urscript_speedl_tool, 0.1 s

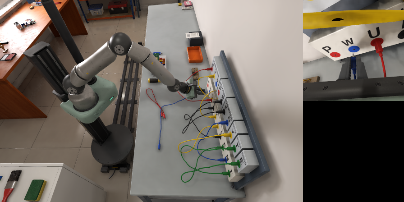R 240 810 680, 83 54 17, -3 35 -94, 11. Base. Camera 1710, -8 79 61, 99 10 0

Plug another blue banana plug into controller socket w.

speedl(in_tool([0.000, 0.000, 0.000, 0.00, 0.00, 0.00]), a=5)
rq_move(255)
set_base([0.000, 0.000, 0.00])
